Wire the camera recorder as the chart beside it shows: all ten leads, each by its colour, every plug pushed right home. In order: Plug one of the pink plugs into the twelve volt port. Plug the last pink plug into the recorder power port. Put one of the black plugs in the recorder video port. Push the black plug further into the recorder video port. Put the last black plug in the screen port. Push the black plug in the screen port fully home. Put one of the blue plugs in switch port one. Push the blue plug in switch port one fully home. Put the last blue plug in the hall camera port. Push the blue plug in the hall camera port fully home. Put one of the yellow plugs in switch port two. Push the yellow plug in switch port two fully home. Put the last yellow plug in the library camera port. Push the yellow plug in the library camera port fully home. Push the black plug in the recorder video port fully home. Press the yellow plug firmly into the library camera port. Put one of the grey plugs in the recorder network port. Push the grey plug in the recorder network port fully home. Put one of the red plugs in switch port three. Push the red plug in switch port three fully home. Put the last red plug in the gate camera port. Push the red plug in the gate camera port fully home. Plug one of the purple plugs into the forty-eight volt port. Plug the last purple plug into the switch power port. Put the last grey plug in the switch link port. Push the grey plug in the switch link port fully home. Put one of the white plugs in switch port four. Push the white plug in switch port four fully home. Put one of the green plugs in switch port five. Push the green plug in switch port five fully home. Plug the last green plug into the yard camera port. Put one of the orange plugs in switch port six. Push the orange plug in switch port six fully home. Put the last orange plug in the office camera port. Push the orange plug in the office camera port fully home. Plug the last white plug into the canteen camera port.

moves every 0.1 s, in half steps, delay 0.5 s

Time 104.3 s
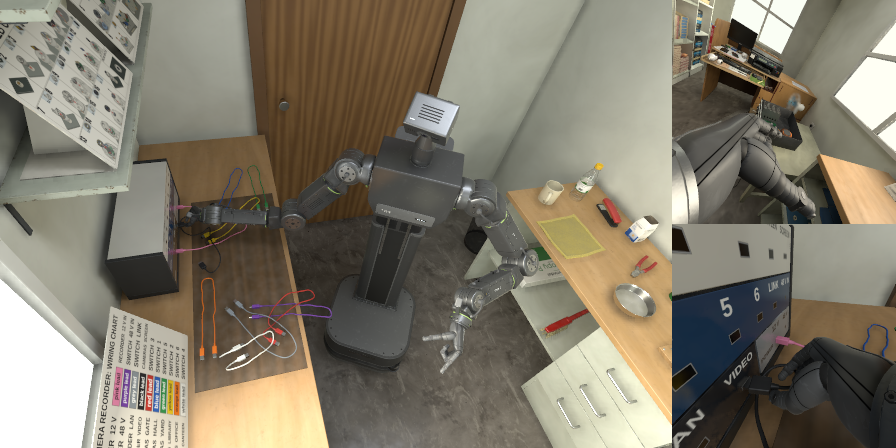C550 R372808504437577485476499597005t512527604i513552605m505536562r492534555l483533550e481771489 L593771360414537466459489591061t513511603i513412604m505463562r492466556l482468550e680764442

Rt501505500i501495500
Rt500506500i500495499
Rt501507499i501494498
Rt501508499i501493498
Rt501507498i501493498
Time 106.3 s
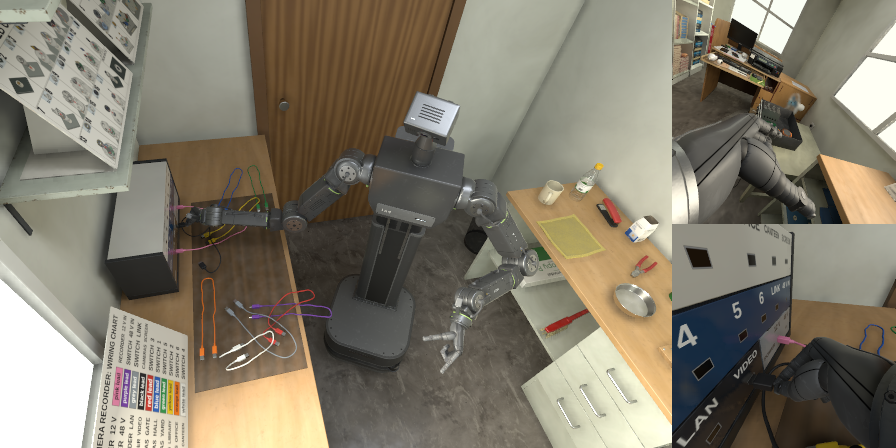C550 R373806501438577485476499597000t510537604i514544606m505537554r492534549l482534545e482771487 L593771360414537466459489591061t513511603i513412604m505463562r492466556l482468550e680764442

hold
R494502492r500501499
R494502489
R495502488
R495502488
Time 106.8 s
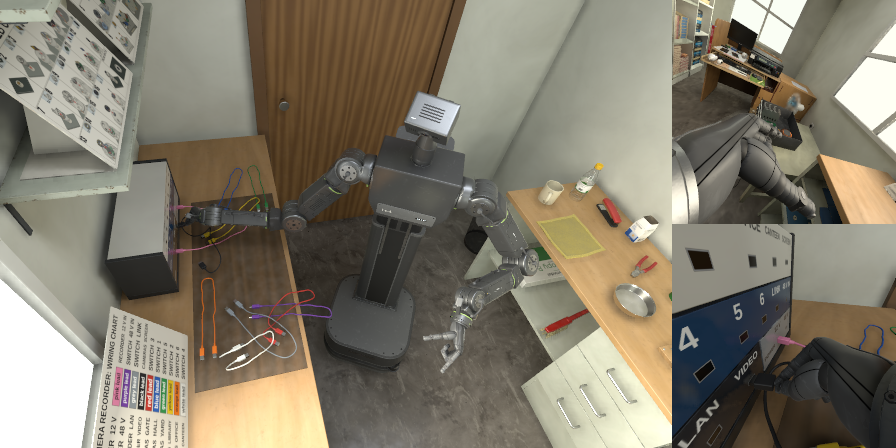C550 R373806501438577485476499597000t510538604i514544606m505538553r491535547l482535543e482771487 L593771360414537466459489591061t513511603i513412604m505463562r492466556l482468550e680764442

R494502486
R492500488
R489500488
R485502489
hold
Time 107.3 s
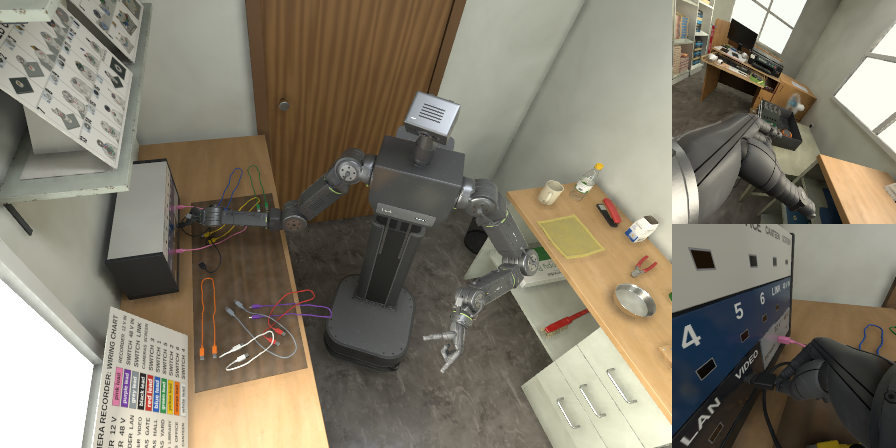C550 R374806500438577485476499597000t510539604i514545606m505538553r491536547l482535543e482771486 L593771360414537466459489591061t513511603i513412604m505463562r492466556l482468550e680764442

R482504490499496501500i504480492
hold
hold
hold
R493500496
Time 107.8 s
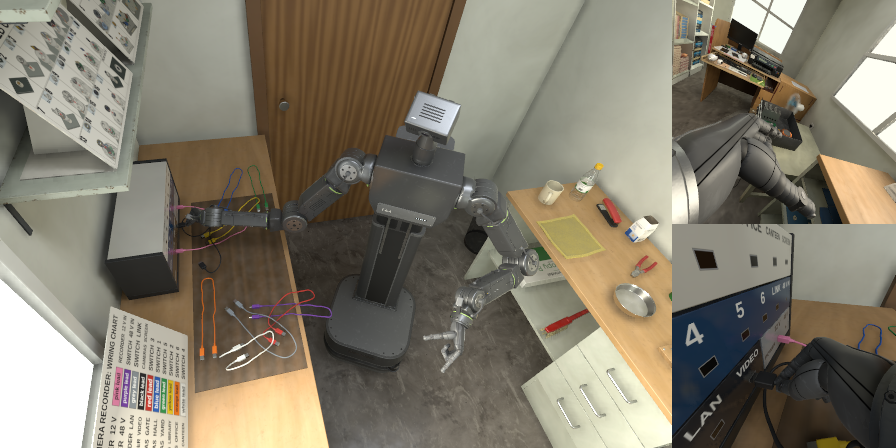C550 R374806500438577486477499597000t510539603i513546606m505538553r491536547l482535543e482771486 L594771361413537466459489591061t513511603i513412604m505463562r492466556l482468550e680764442

hold
hold
R494500495
R491500495
R488500492
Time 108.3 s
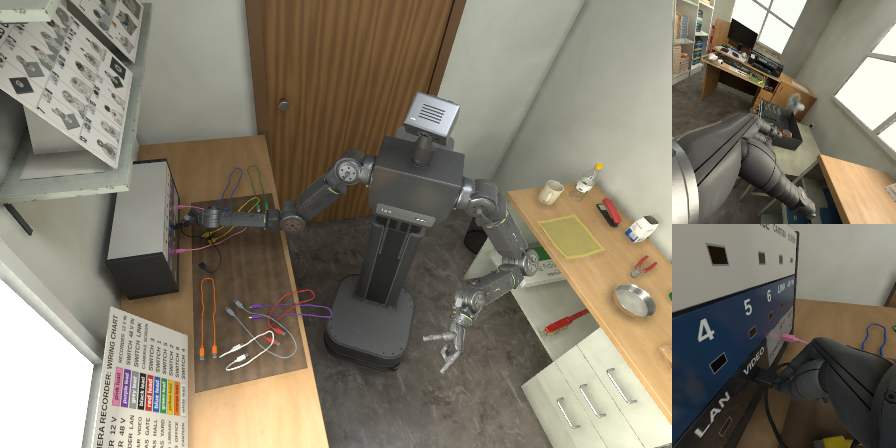C550 R372807499438577485476500597000t510539604i514545606m505538553r491536547l482535543e481770486 L593771360414537466459489591061t513511603i513412604m505463562r492466556l482468550e680764442

R487500491
hold
R485502489
hold
hold
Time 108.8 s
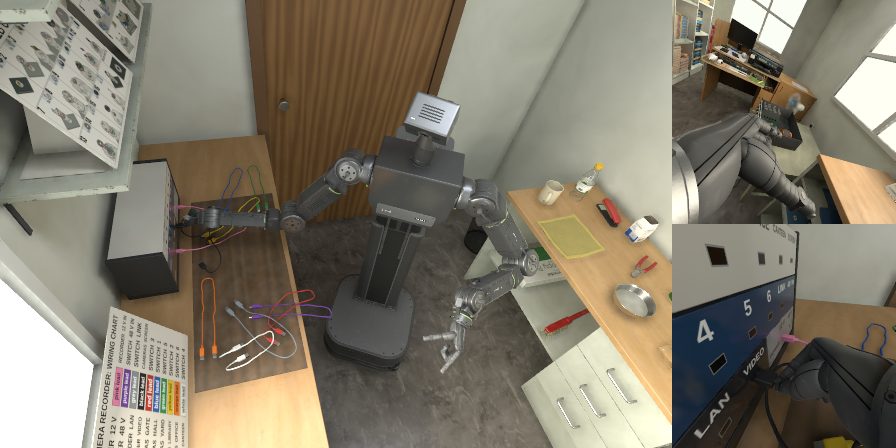C550 R372807499438577485476500597000t510539604i514545606m505538553r491536547l482535543e481770486 L593771360414537466459489591061t513511603i513412604m505463562r492466556l482468550e680764442

hold
R494500497t504513495i504481492
R502498504t503505497i502488495m500500502r500500501l500500501
R504498504t503490500i500503499m500500505r500498505l501498504
R506498503t502481501i499513499m500499508r500499505
R509490502t502480501i499516499m500499507r500498507l501498505
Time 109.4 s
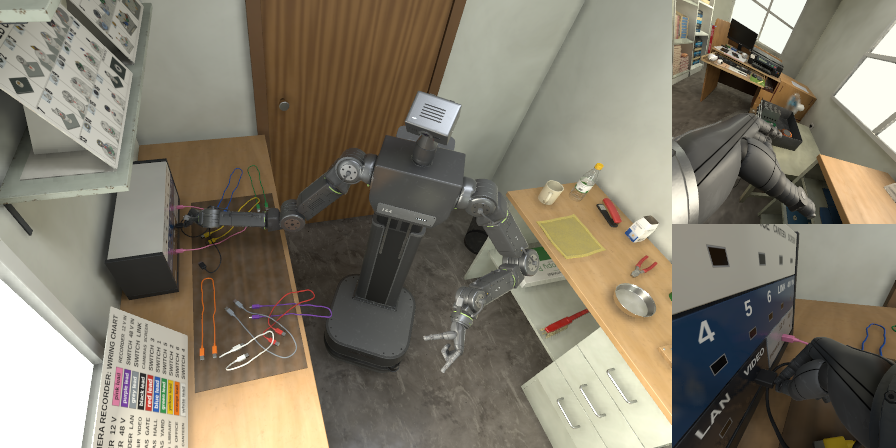C550 R372806499438577485476500597000t510539604i513545606m505538553r491536547l482535543e480769485 L594771361413537466459489591061t513511603i513412604m505463562r492466556l482468550e680764442

R516482506i499515499
R532462512t501494500i500511499l500500503
R549442517t500499500i499508500m500500501
R563422519i499503500l500500501
R567416518i500497501
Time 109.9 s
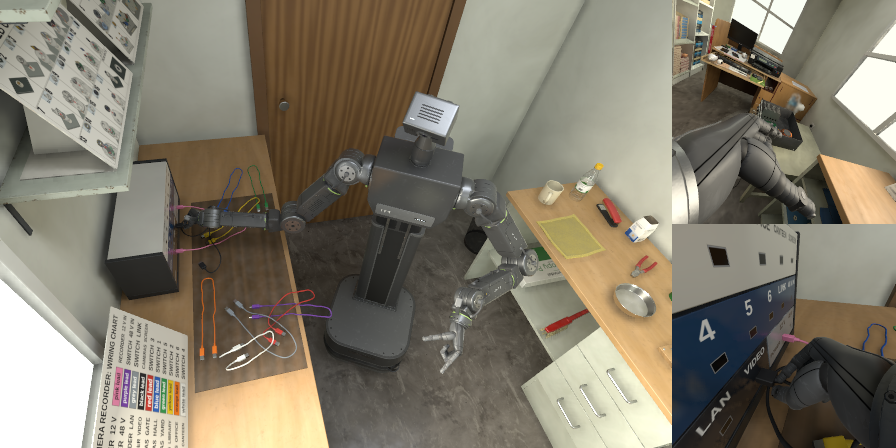C550 R372806498438577484475500597009t512524604i513554605m505537560r492534552l482533547e482771485 L593771360414537466459489591061t513511603i513412604m505463562r492466556l482468550e680764442

R559426515i500495501
R546442512
R529464510
hold
hold
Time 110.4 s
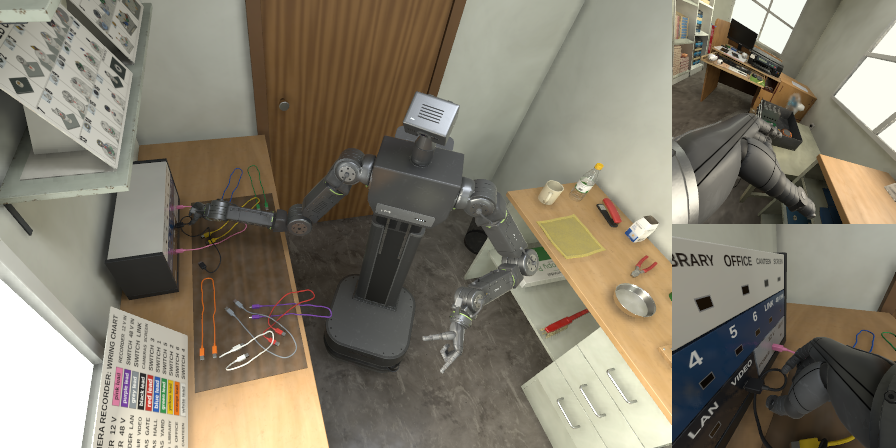C550 R381795501437576484475500597020t513518604i512564605m505536562r492533555l482533550e489776486 L593771360414537466459489591061t513511603i513412604m505463562r492466556l482468550e680764442

hold
hold
hold
hold
R512500492500500497500
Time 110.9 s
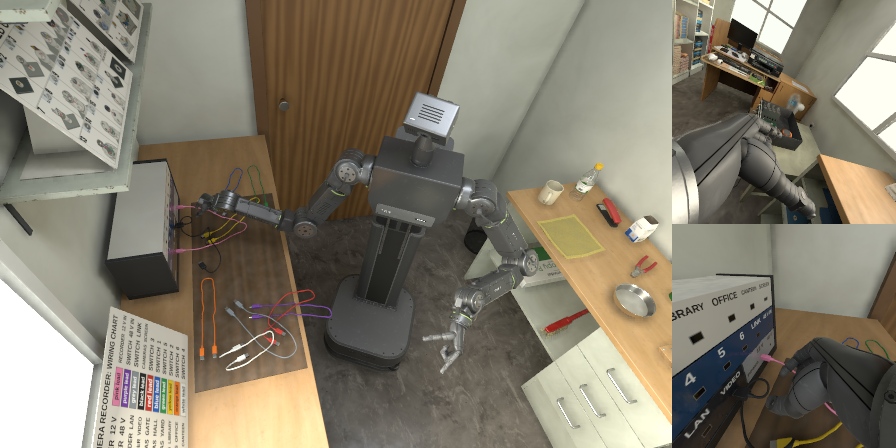C550 R387788503438576484475500597018t513518605i512561606m505536562r492533555l482533550e493778486 L593771360414537466459489591061t513511603i513412604m505463562r492466556l482468550e680764442

R523500480502500491500e512504478
R543502461505500486500e523504445
R561502444509502478500e531500412
R580504429510502474500e542494382
R592504419510502468500e549482361
R597506413510500466500e555468353
R599508411509500463500e556452351
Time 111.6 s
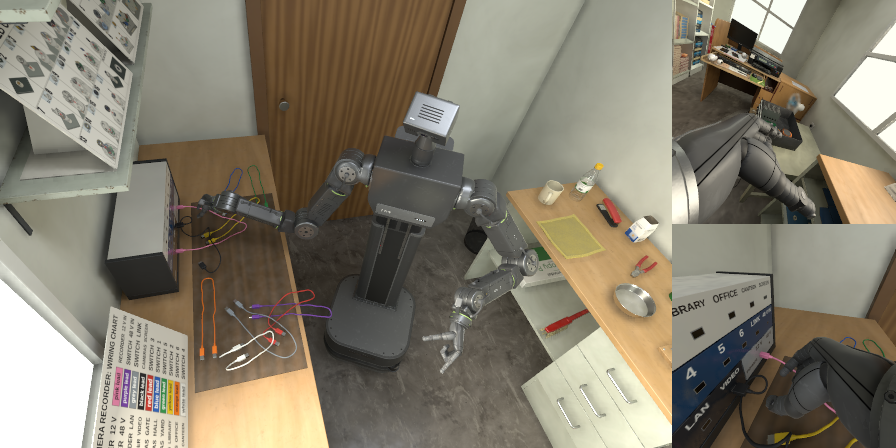C550 R389788501439578485475500597018t513518605i512561606m505536562r492533555l482533550e494778485 L593771360414537466459489591061t513511603i513412604m505463562r492466556l482468550e680764442

R593510414508500464500e555444364
R585510423505500467500e549454401
R569508438503502473500e538470440
R550504456502502480500
R530502476
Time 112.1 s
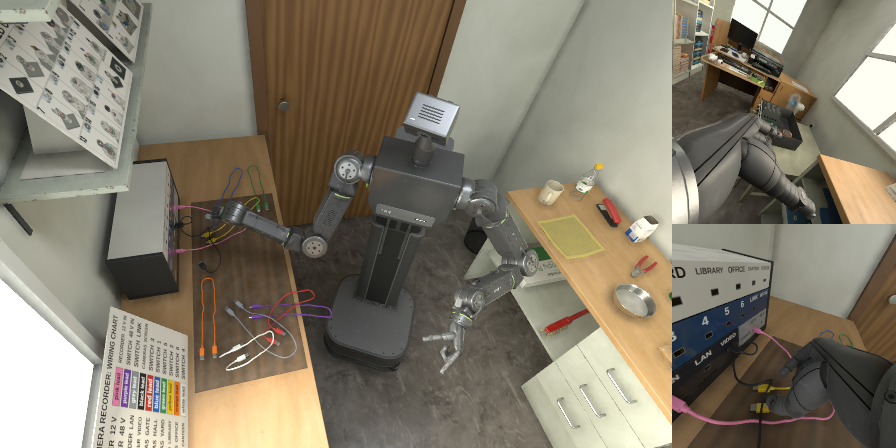C550 R407790485457590491475498597018t513518605i512561606m505536562r492533555l482533550e504775457 L593771360414537466459489591061t513511603i513412604m505463562r492466556l482468550e680764442

R515502489501500493500
hold
hold
hold
hold
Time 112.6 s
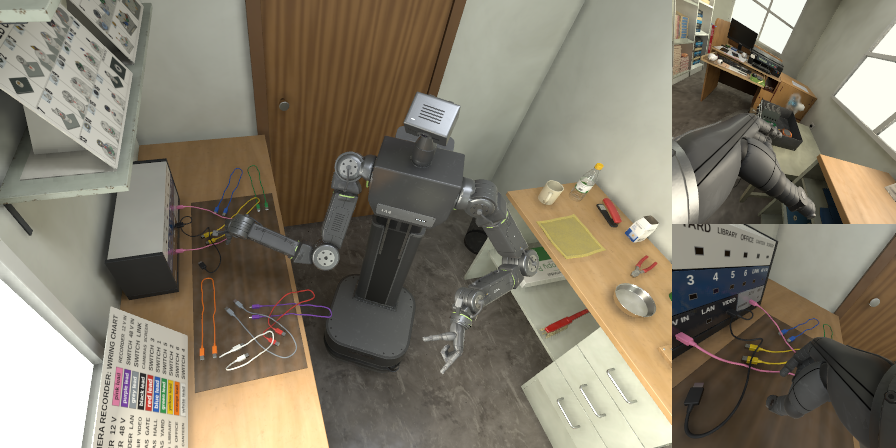C550 R421792473473596493476500597018t513518605i512561606m505536562r492533555l482533550e511769445 L593771360414537466459489591061t513511603i513412604m505463562r492466556l482468550e680764442

hold
R502498515499504501500t500505500i500494500
R506498535499512504500
R512496567500522508500i500493500
R518496594501530511500t500504500i501493500
R520494618501538514500t500504500i501493500e488508513
R523494633502544515500t500504500i501493500e478490494
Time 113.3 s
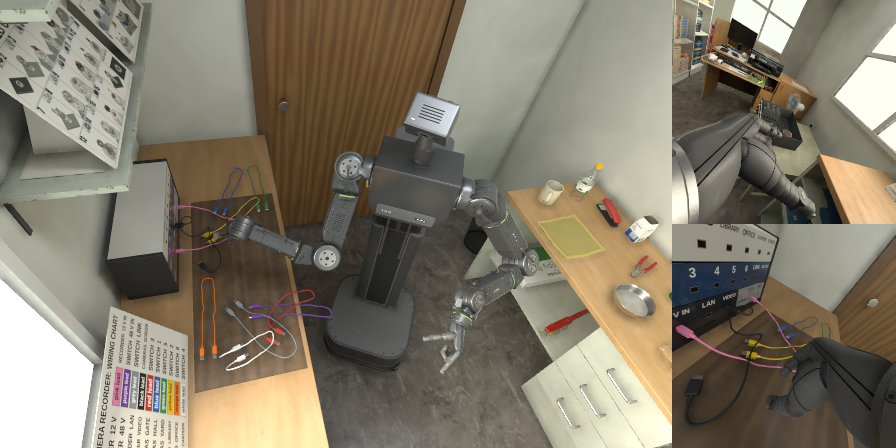C550 R422792472475597494476500597016t513519605i512560606m505536562r492533555l482533550e512769444 L593771360414537466459489591061t513511603i513412604m505463562r492466556l482468550e680764442

R524494640504546517500t500505500i501493500e465472476
R526494642504548517500t500505500i501493499e450456469
R527496643505548515500t500505500e441462482
R527496643505548515500t500505500e439478507
R526496636506546514500t500505500
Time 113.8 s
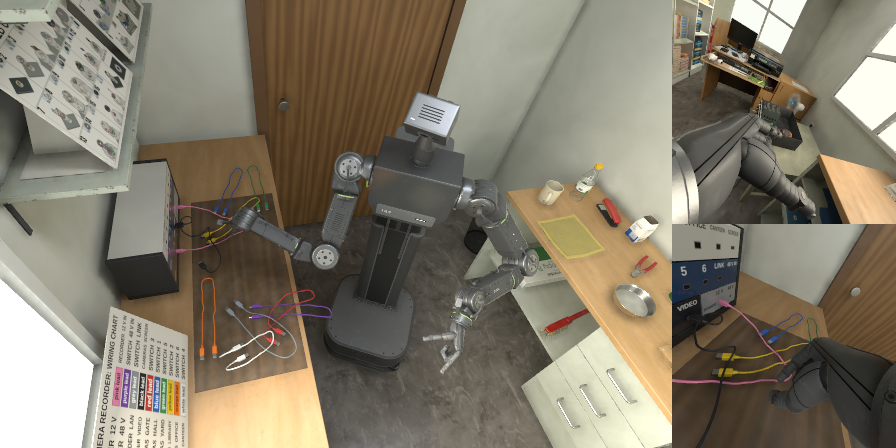C550 R425791491466594499496499600004t513526605i513549606m505536562r492533555l482533550e511770446 L593771360414537466459489591061t513511603i513412604m505463562r492466556l482468550e680764442

R524496626506542514500t500506500
R518496602506534511500t500505498i500495498
R514496577505524507500t501505498i501494498m500500498r500501498l500500498
R508496545504514504500t500505498m500500497r500500498
R506496524501508501500r500500497
